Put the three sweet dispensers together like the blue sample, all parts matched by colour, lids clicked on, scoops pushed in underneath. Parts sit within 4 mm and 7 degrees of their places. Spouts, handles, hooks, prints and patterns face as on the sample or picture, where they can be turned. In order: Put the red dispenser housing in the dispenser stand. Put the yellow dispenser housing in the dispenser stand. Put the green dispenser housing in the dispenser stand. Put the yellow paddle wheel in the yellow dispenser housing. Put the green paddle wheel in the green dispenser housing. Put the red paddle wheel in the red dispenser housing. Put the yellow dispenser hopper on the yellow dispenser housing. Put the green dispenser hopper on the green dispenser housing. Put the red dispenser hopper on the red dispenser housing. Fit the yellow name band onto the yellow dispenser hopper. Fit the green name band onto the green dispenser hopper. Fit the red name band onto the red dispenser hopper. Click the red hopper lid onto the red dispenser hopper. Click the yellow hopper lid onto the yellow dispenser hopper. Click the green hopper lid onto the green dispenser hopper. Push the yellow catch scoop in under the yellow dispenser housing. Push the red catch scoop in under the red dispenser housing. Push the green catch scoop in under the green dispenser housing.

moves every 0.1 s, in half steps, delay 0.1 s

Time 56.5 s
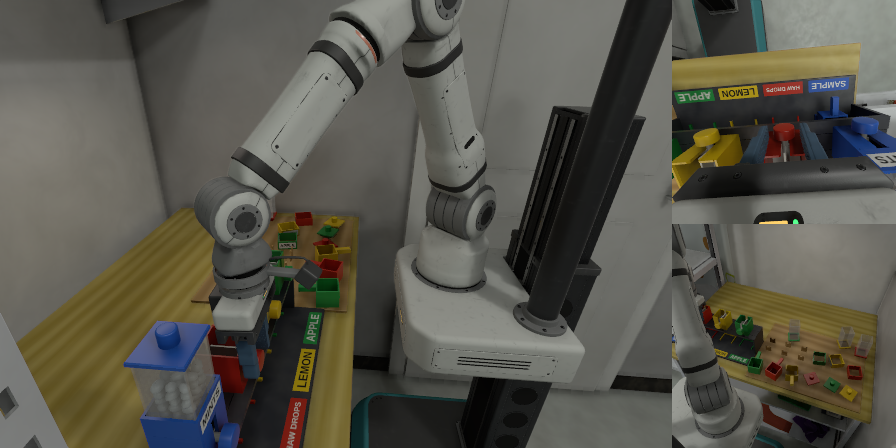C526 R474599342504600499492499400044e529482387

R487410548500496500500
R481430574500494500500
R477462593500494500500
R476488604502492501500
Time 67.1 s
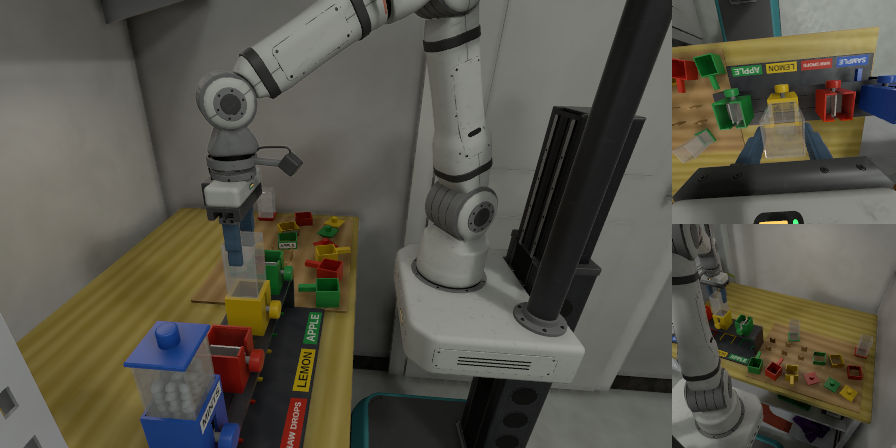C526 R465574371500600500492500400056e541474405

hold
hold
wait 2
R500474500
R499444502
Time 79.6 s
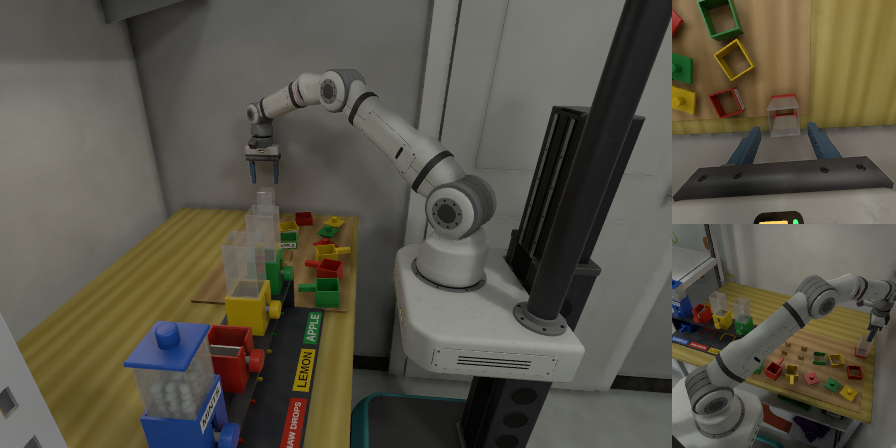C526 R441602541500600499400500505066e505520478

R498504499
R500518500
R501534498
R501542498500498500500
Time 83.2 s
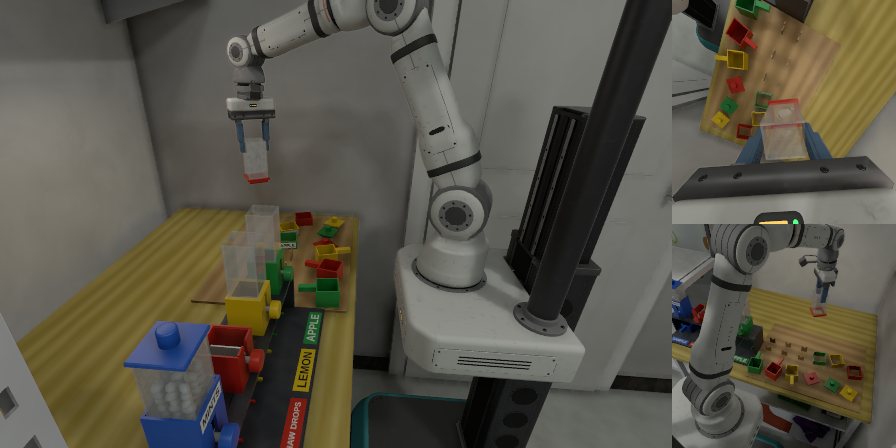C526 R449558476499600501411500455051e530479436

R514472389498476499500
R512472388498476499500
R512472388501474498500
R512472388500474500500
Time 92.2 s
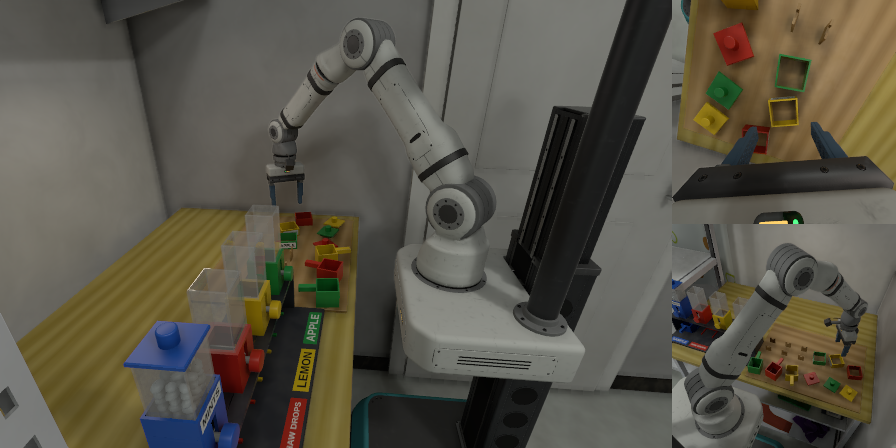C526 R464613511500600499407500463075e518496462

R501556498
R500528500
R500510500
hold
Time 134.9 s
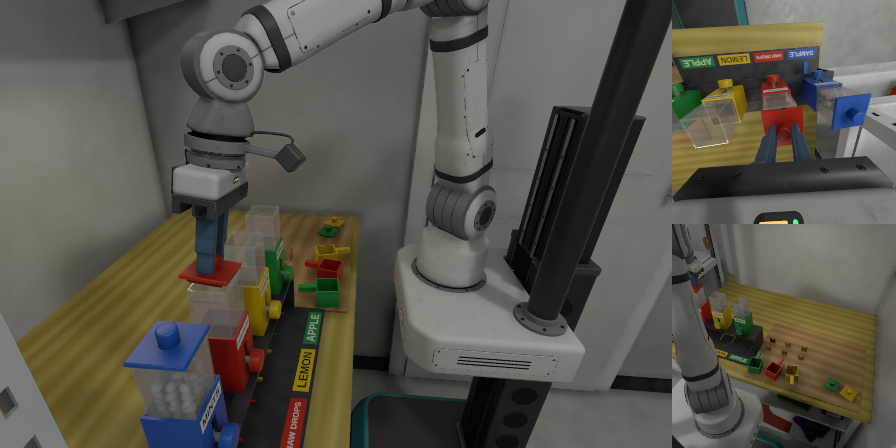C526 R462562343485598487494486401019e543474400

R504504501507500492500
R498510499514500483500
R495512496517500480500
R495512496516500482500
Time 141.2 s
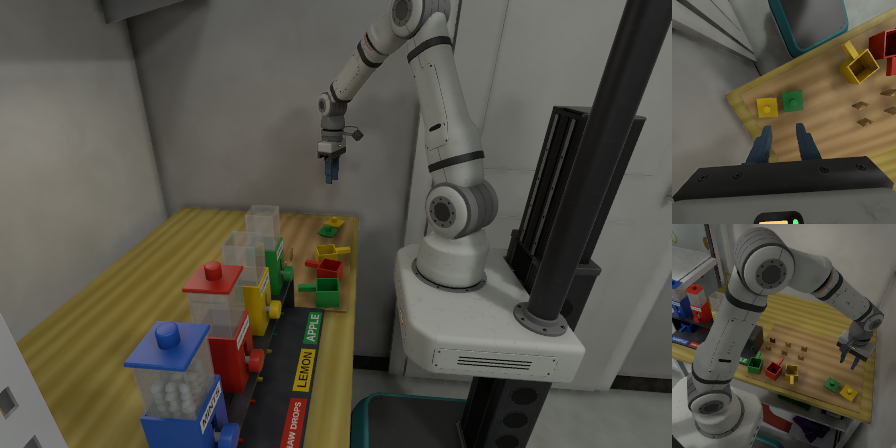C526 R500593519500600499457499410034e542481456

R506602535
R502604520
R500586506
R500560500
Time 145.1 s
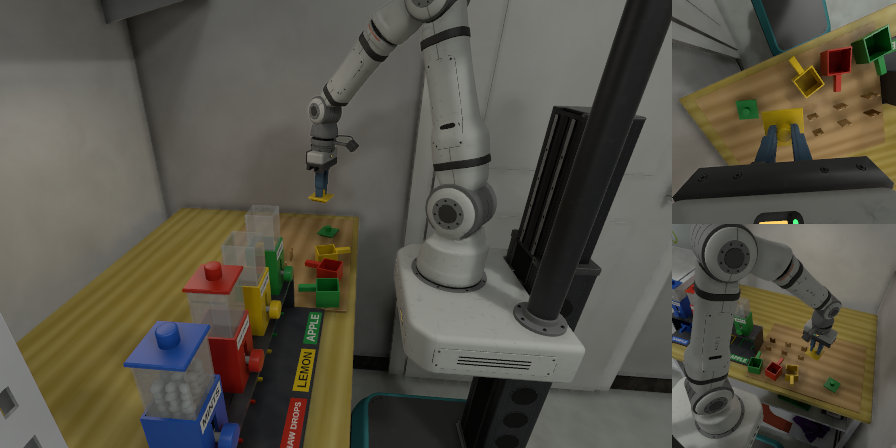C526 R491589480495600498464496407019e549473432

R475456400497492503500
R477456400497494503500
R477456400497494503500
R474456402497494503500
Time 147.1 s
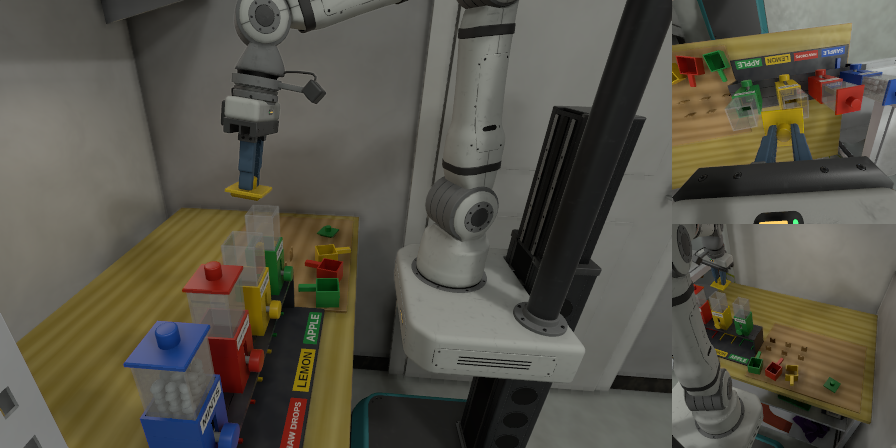C526 R466550376486598488489486402019e558470413

R495546477
R497526495
R498510499
hold
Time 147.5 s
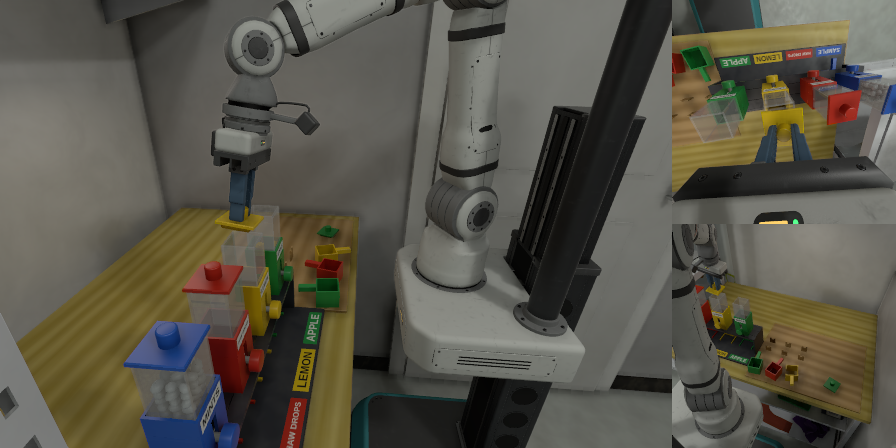C526 R465558371485598487490486402019e555471412

hold
R500510500500498500500
R500520500
R500522500
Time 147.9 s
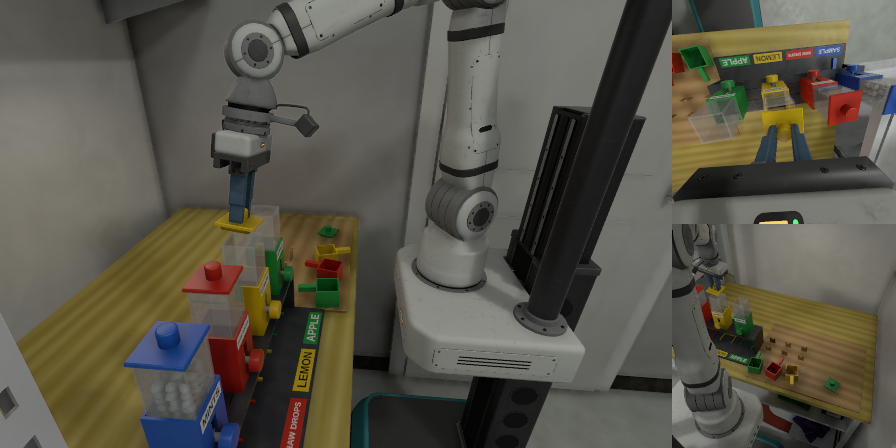C526 R465559371485598487491486401019e554471412

R502516501
R503508503
R505504504
R503506503507500492500
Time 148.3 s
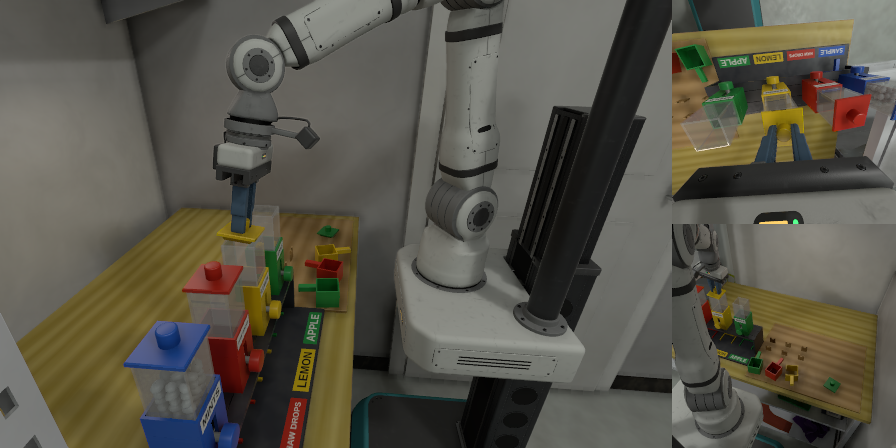C526 R465563371485598487491486401019e553471411

R500508500516500484500
R495510496519500481500
R495512496516500482500
R498516499510500488500
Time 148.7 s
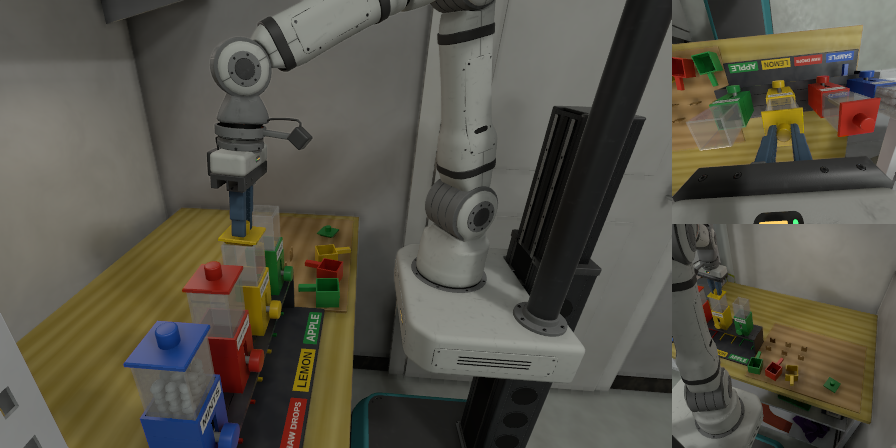C526 R465564371494600496490495401019e548472408

R499522497
R499532497
R498542499
R498542499
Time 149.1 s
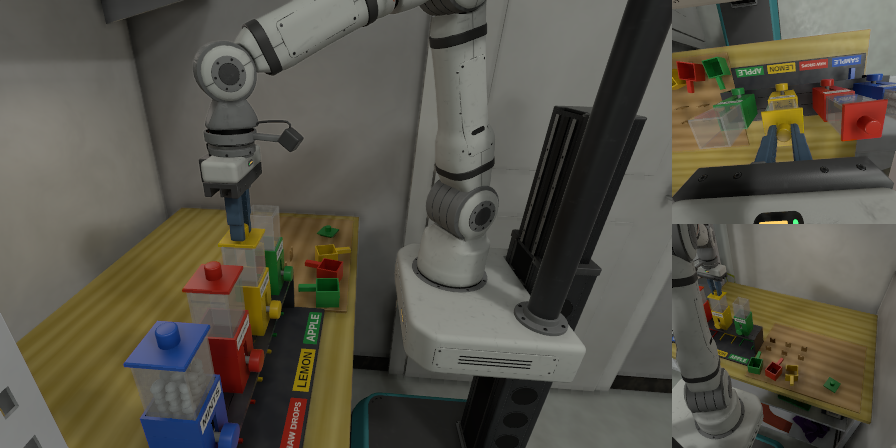C526 R465565371499600500490500400019e543473406

hold
hold
R498526499
R498512499
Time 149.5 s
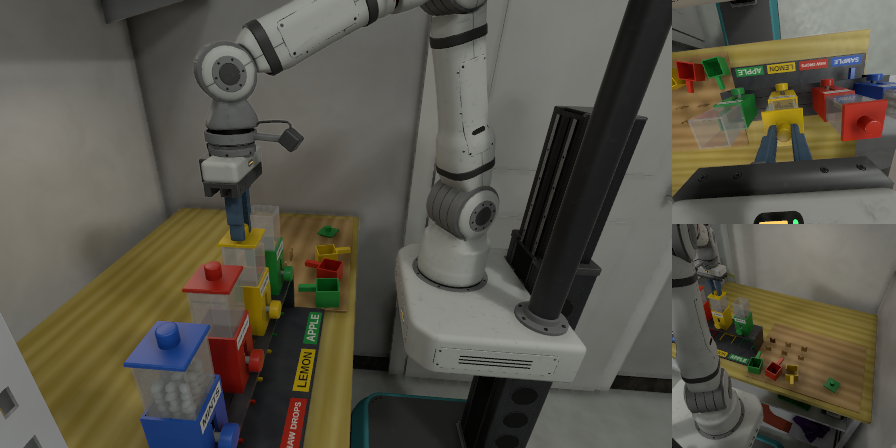C526 R465565371499600500490500400019e543473406

R498498499
R500486500
R500484500
hold
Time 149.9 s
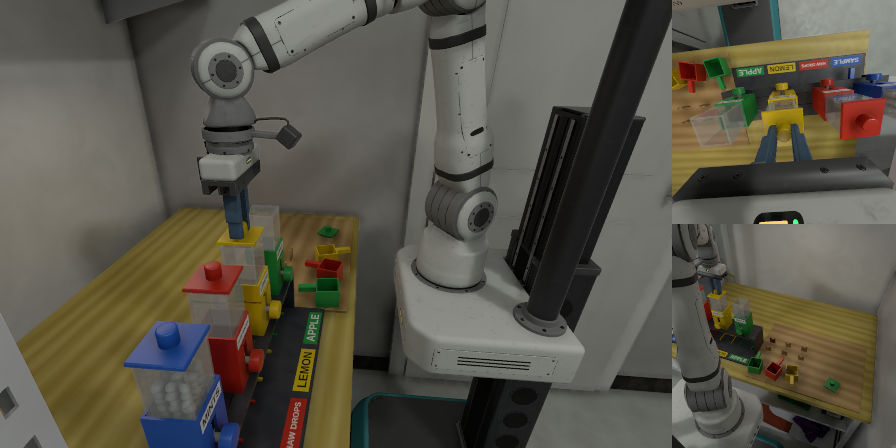C526 R465564371499600500490500400019e544473406

hold
hold
R500500500
R500508500
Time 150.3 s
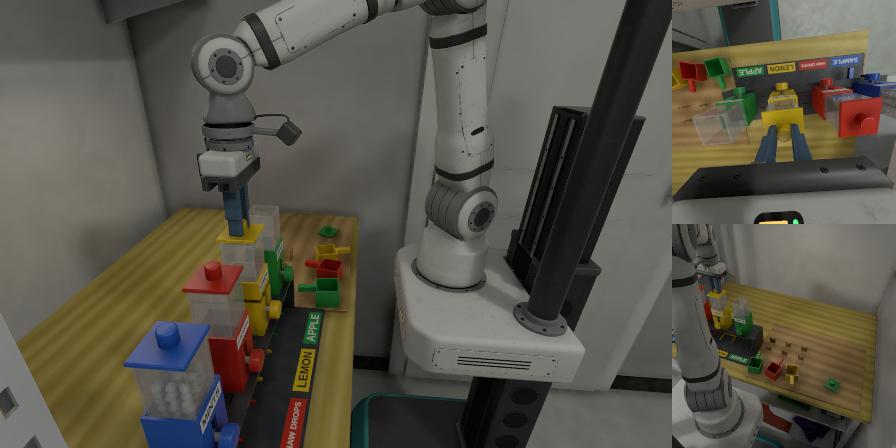C526 R465563371499600500490500400019e544473407

R500514500500500500515
R500510500
hold
hold
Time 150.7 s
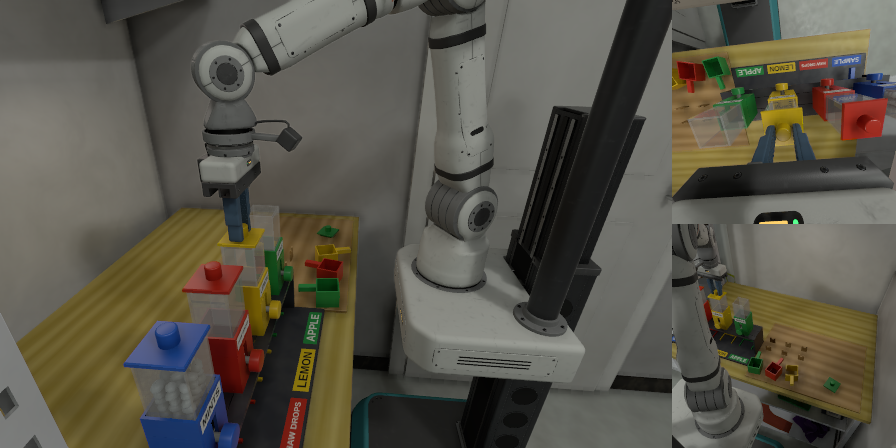C526 R465565371499600500490500400029e544473406

hold
hold
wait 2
R501474504
R504448514
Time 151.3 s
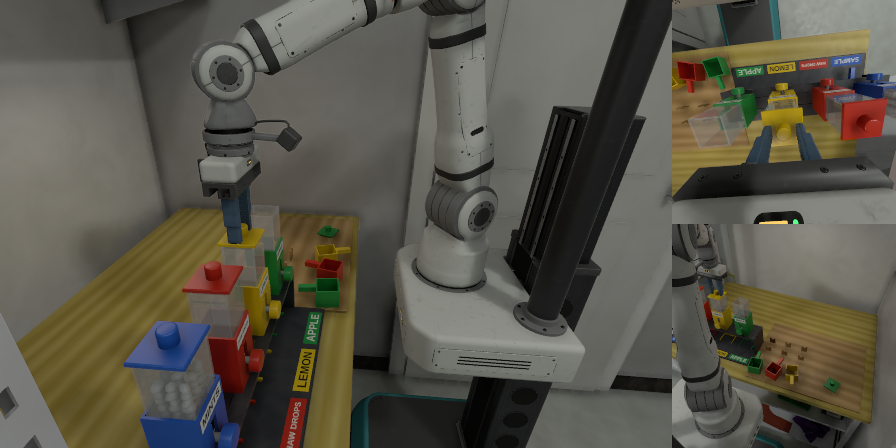C526 R465565371500600500490500400034e544473406

R512440542500502500500
R517452572500504500500
R521480595500506500500
R523510601501506498500
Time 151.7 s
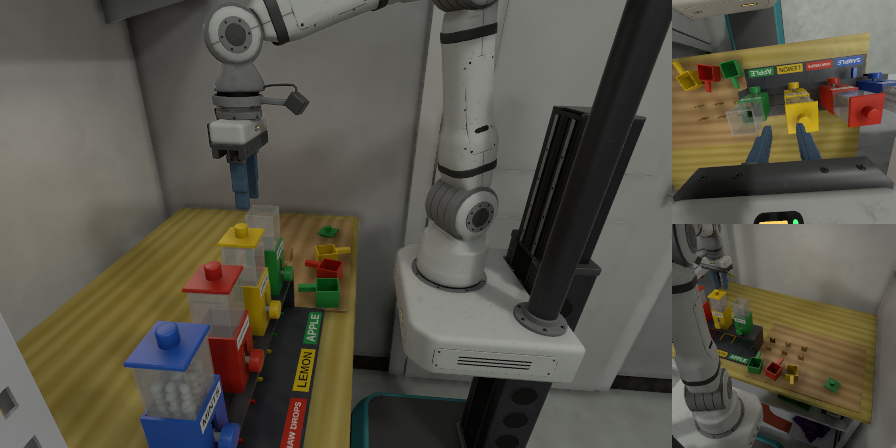C526 R467554382499600500488500401034e551472411

R523528601501506498500
R523536601500506500500
R524538604500506500500
R524538604502506501500
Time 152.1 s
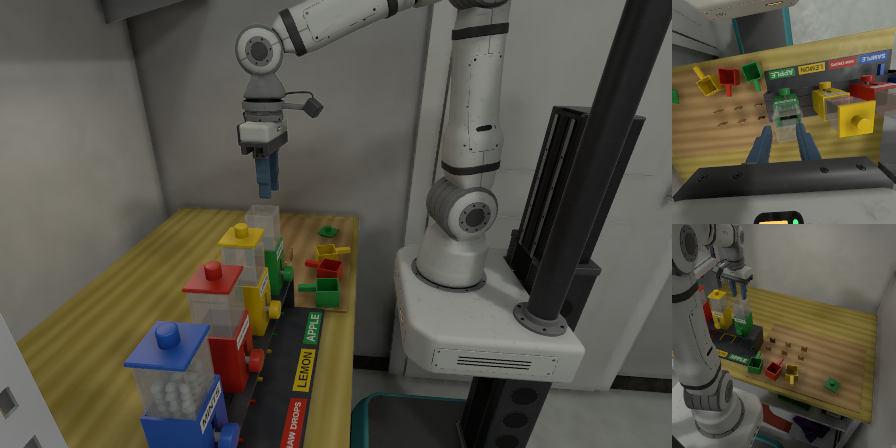C526 R472560403500600499484499401034e558470415

R523538601502508501500
R525538602503506499500
R524538604503506499500
R522538603500506500500
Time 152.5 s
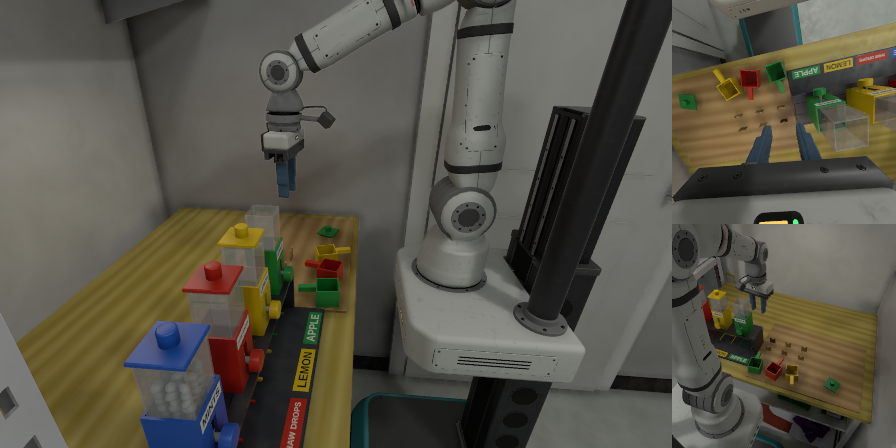C526 R477568425500600499479499402034e561470417

R523538601500506500500
R522538603502506501500
R522540603503506499500
R522540603503506499500
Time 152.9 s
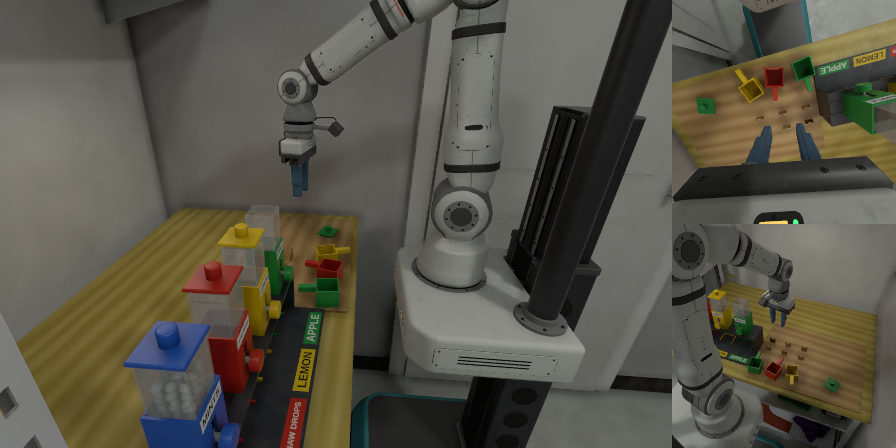C526 R482576447500600499475499403034e558470420

R524540604502506501500
R524538604502506501500
R522538603502506501500
R522538603503506499500
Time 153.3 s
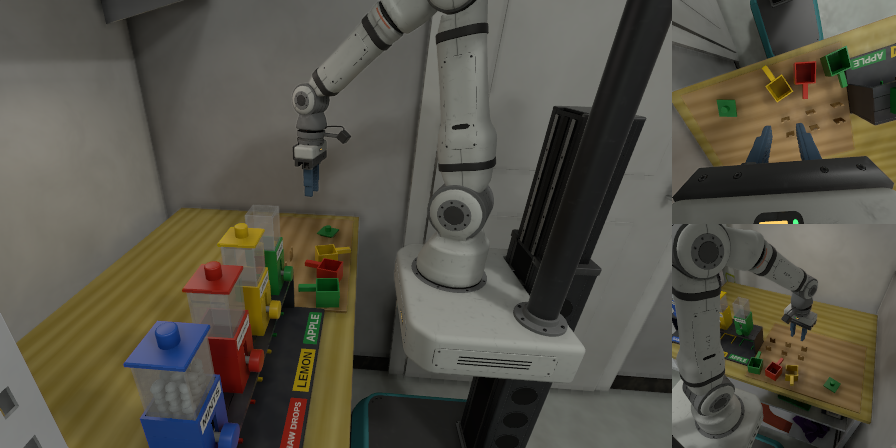C526 R487584468500600499470499405034e552472426

R522540603503508499500
R523540601500508500500
R521546601500506500500
R520554596502504501500
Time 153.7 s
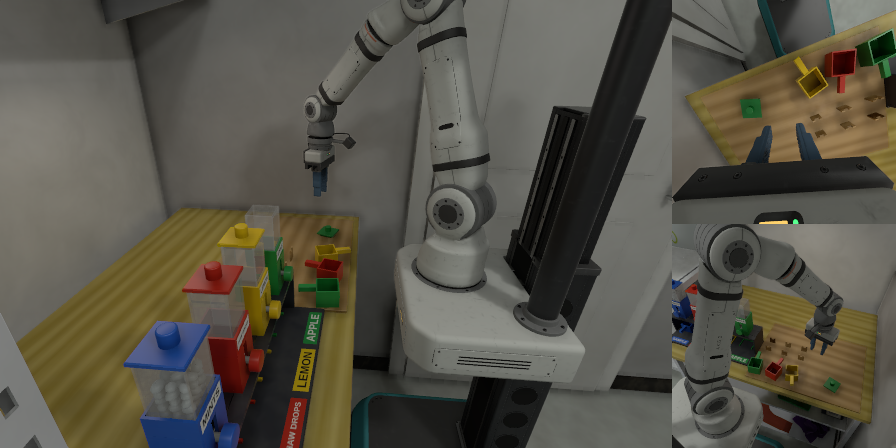C526 R492592489500600499465499406034e545475438

R519568586503504499500
R517580572503504499500
R510590554502504501500
R506594535
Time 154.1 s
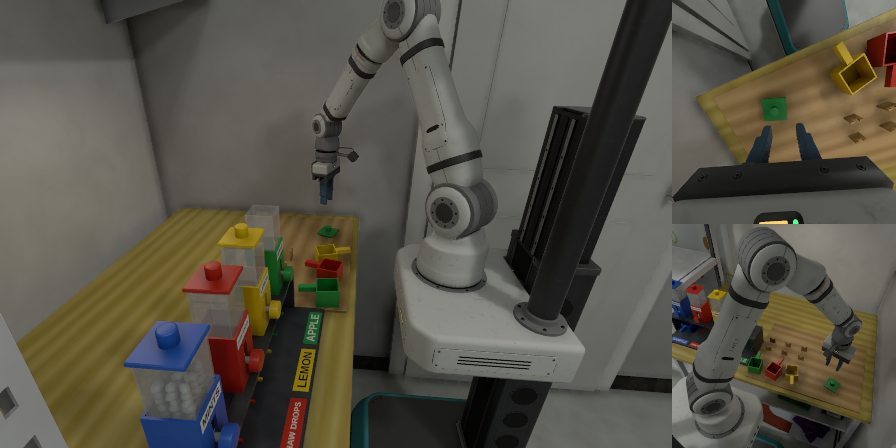C526 R496607506500600500463500407034e538482454

R503578518
R501556509
R501528503
R500510500
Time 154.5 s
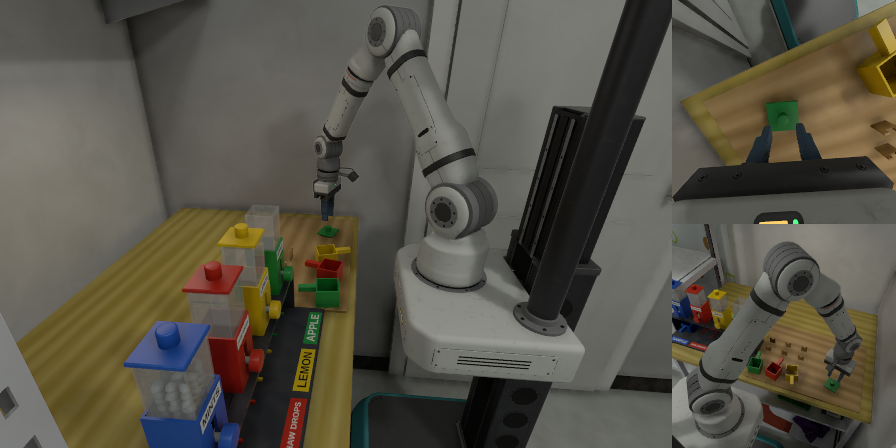C526 R497622510500600500462500408034e531489464

hold
hold
R500516500
R502530501
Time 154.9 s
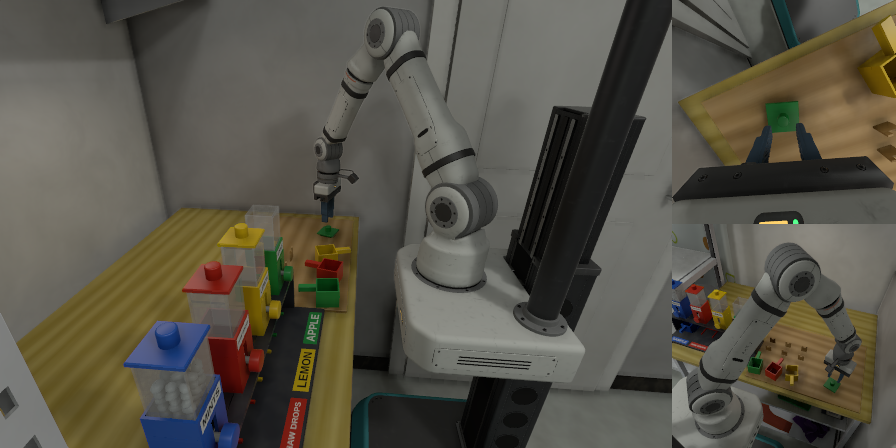C526 R497622510500600500462500408034e531490465

R502536501
R500534500
R500530500500502500500
R500526500500502500492
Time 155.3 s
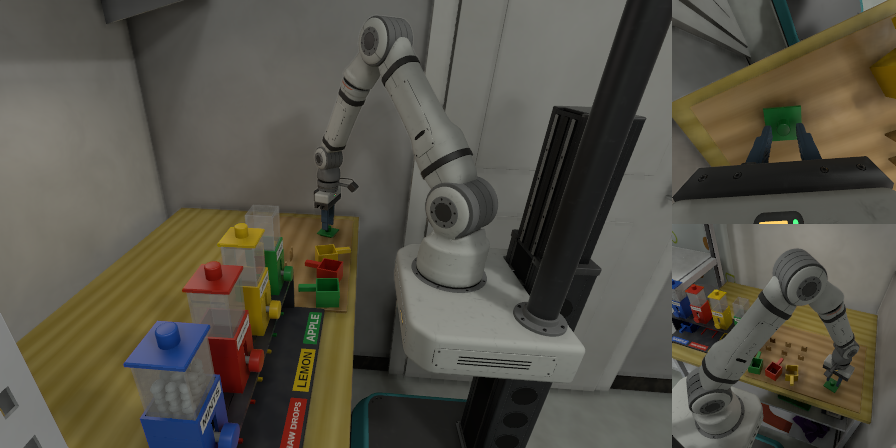C526 R497630510500600500462500408034e528494469

R500518500500500500500
R500510500500500500492
R500502500500500500492
R501502498500500500492
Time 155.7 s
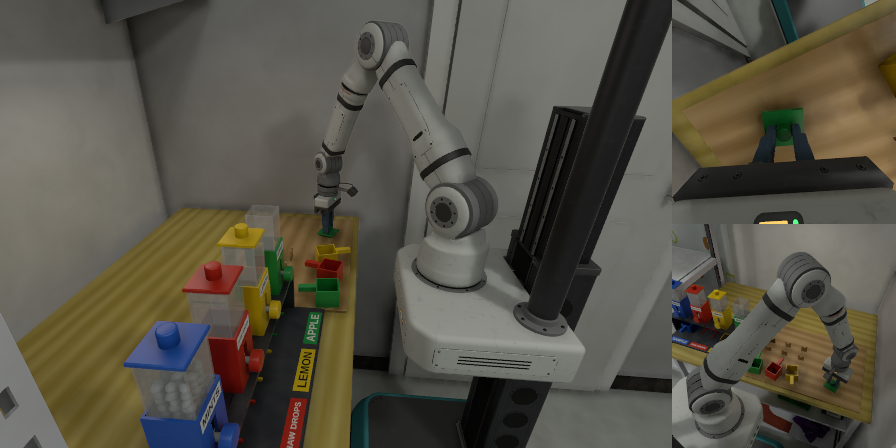C526 R497633510500600500461500408020e527496471

hold
hold
R500502500498500499492
hold
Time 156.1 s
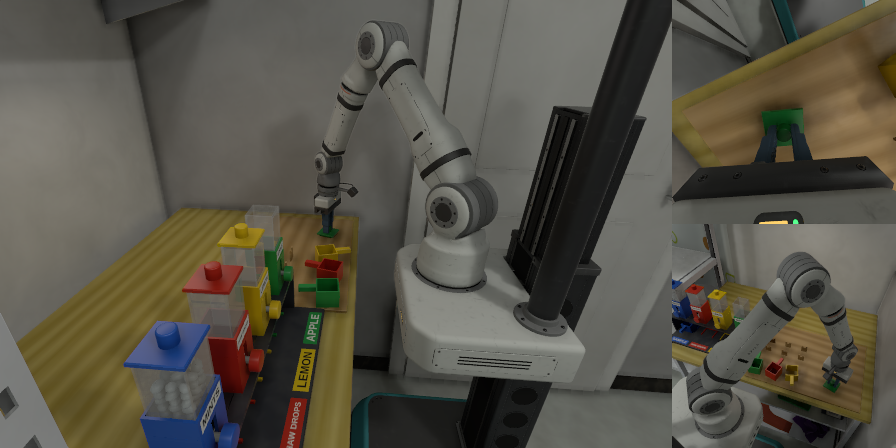C526 R497633510500600500461500408019e527496471

hold
R500476500
R498448499
R497418495
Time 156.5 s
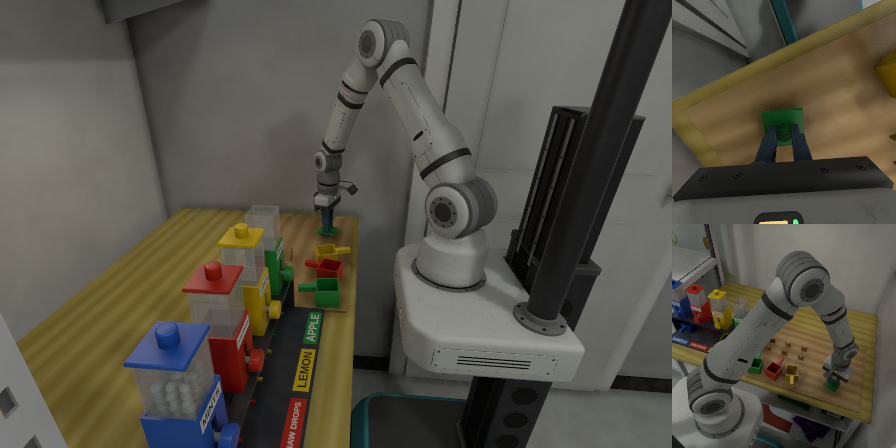C526 R497630510500600500461500408019e527495470

R496402486500498500500
R492398472500496500500
R488404457499496502500
R484414438499496504500
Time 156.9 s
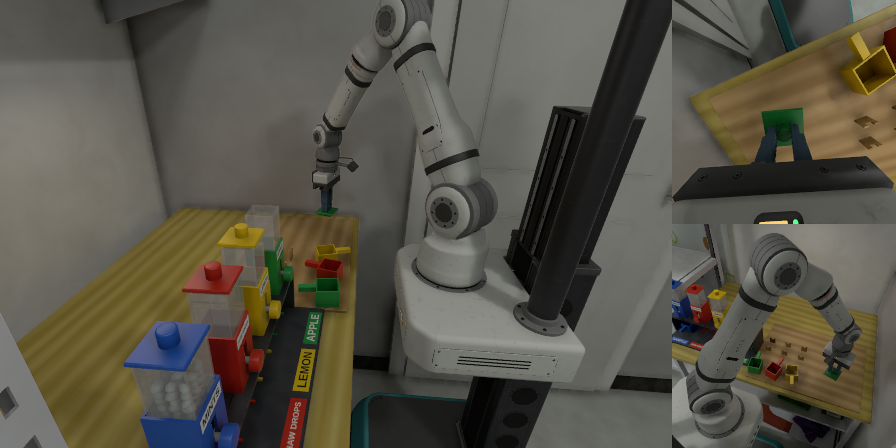C526 R495607504499600500463500407019e536482454

R481426427497494503500
R478438416497492503500
R474448408497492503500
R476454404496494505500
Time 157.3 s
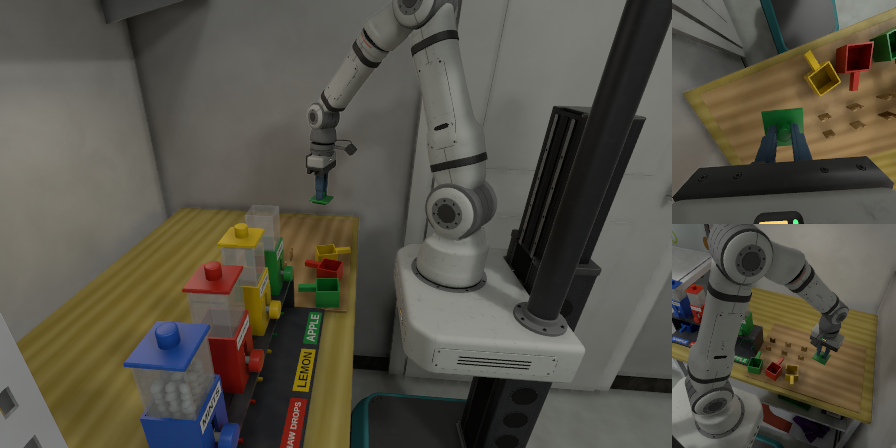C526 R491595490497600499467498406019e542477443

R476454404496492505500
R474454404496492505500
R474456404497492503500
R474456404496492505500
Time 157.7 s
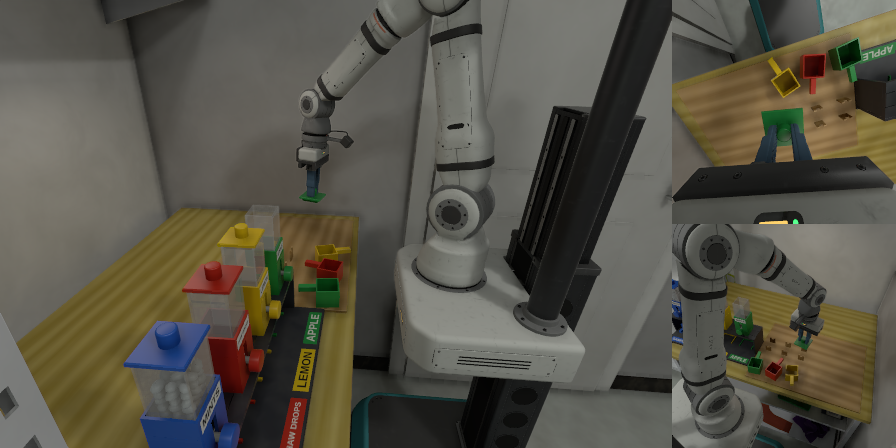C526 R486585469494600497472495404019e550472430

R474456404496492505500
R474454404496492505500
R474454404497492503500
R474456404495492503500
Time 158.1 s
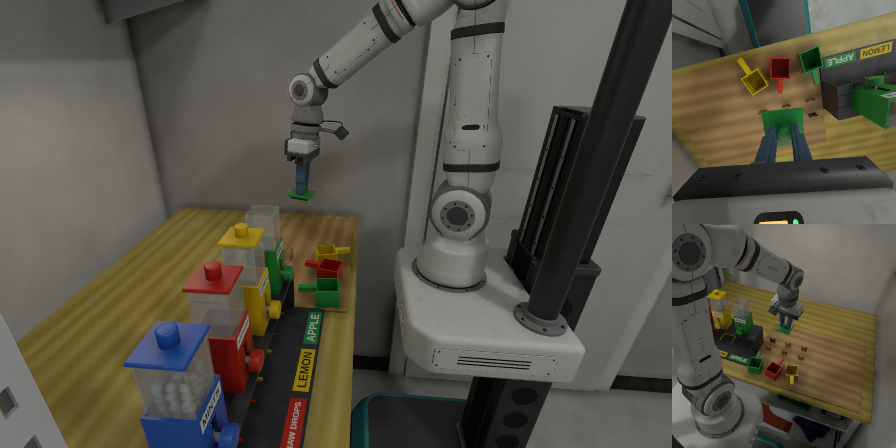C526 R481576449491599495478493403019e558470421

R474456404494492505500
R474456404496492505500
R472454403496492505500
R472454401496492505500
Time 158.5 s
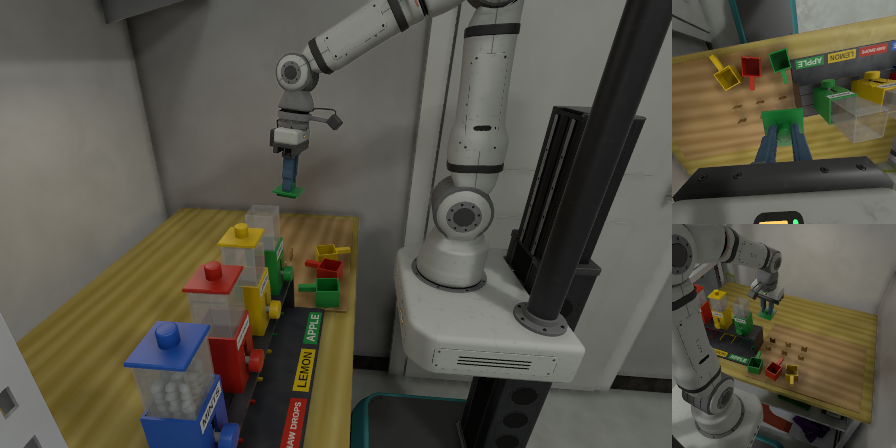C526 R476566428489599492484491402019e565470418

R472456403494492505500
R474462404495492503500
R474470408497494503500
R479490428497496503500
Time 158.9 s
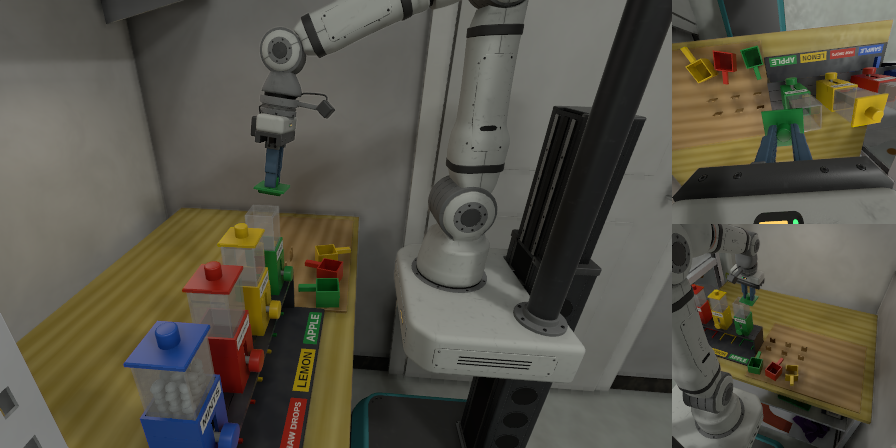C526 R470558408486599489490488401019e566470417

R485506453497496503500
R490508478
hold
hold
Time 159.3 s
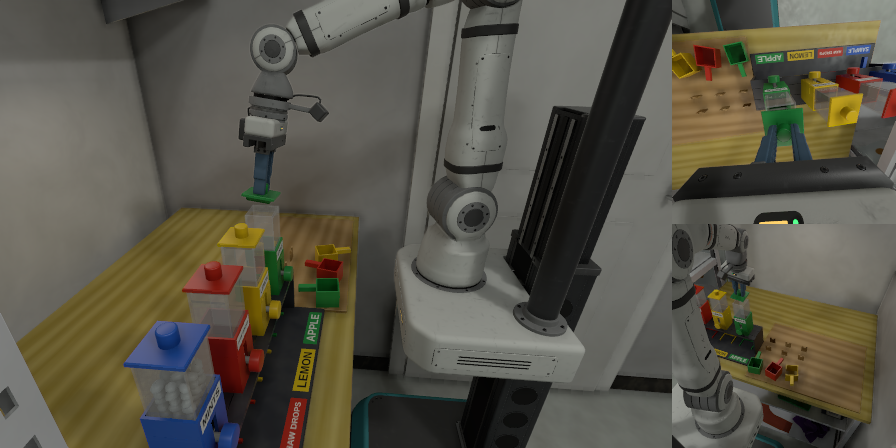C526 R468558399485598488492487401019e563470417

R500500500
R500502500
R498512499
R498522499498502499500
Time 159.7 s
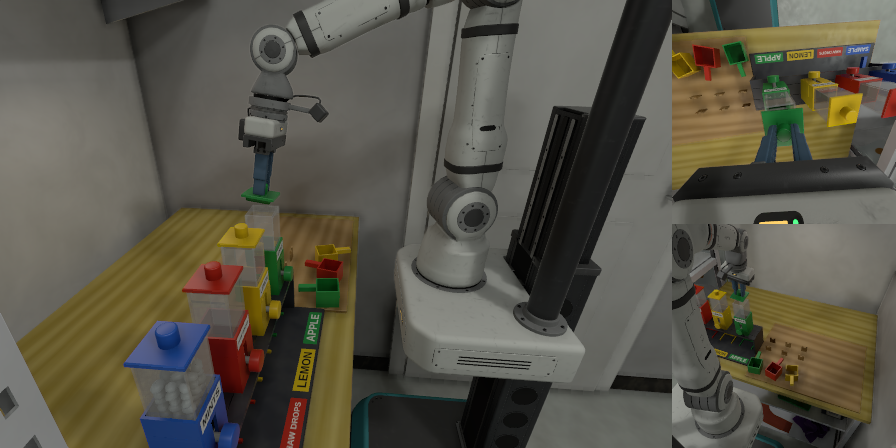C526 R468558399485598488492486401019e563470417

R498522499
R500516500
R503508503
R505504504502500501500
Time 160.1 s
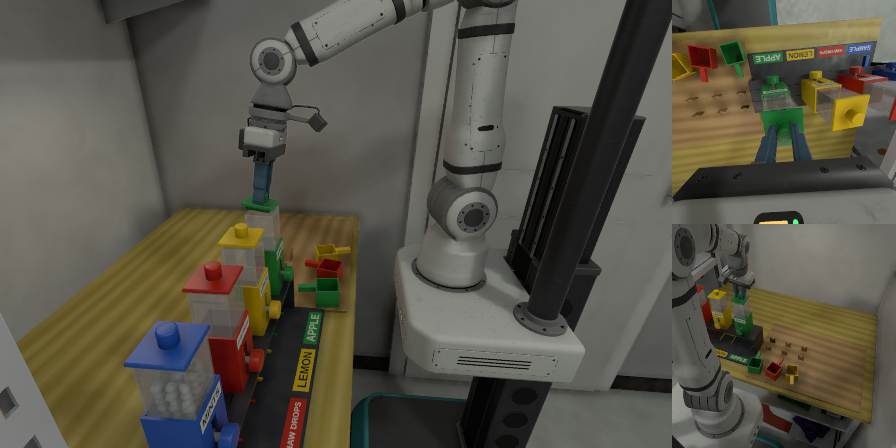C526 R468562399485598487491486401019e561470416

R501504503509500492500
R498508499514500483500
R495512496517500480500
R497512497516500482500
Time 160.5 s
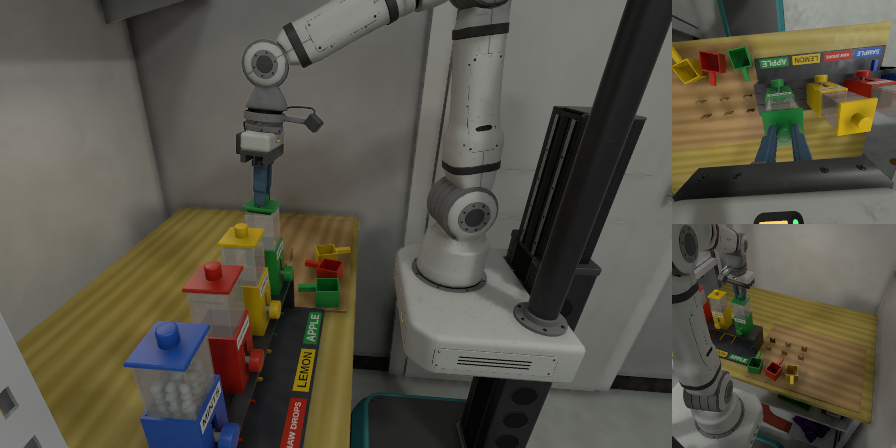C526 R468564400493600494490493401019e558470416

R499516497510500488500
R499522497
R499532497
R499542497
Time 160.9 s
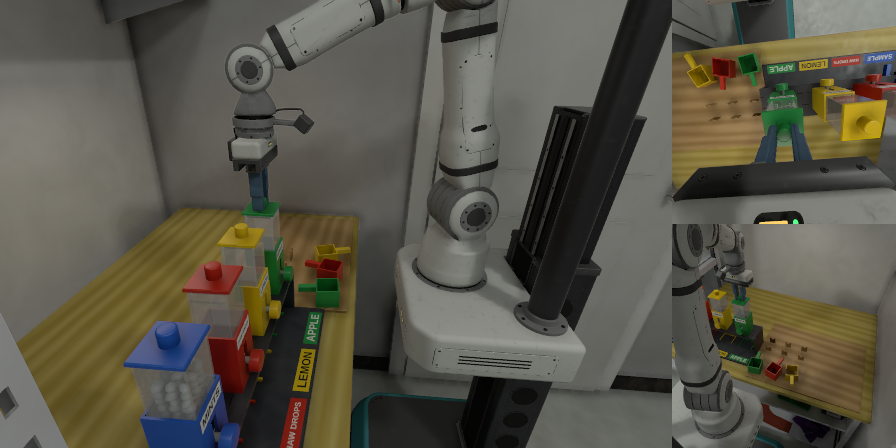C526 R467565399499600500490500400019e551471414

R499542497
hold
hold
R499526497
R499512497
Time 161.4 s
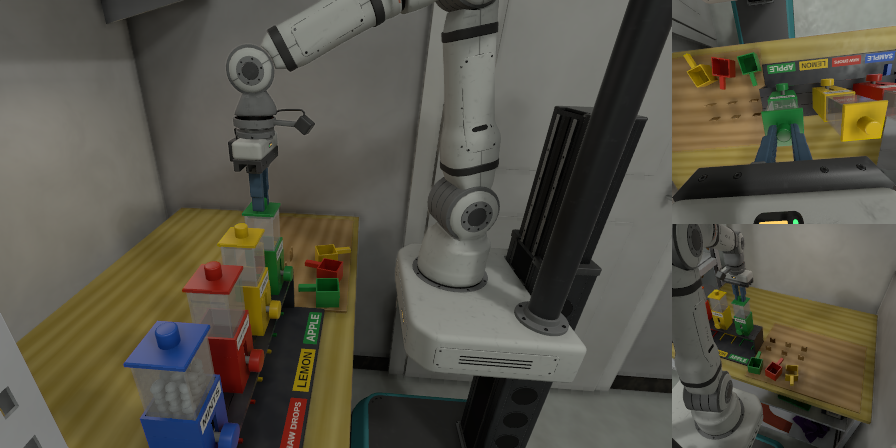C526 R467565399499600500490500400019e551471414

R499498497
R499488497
R500486500
R502490501500500500500
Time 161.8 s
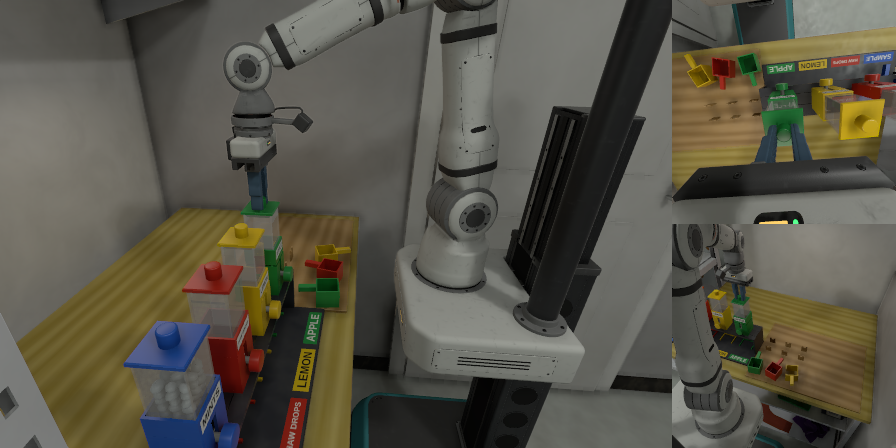C526 R467564399500600500490500400019e552471414

hold
hold
hold
R499508502
R500514500500500500515
